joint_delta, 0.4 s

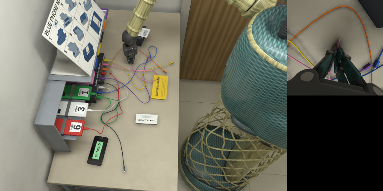R joints 112 -2 16 93 -52 -25 107, 759 -78 21, 7 -8 -99, -77 -63 0, 6. Torso joints 817. Base. Camera 182 882 1396, 24 -47 -85, -89 -45 0

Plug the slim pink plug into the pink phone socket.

R502499500502501500501494 B500500500
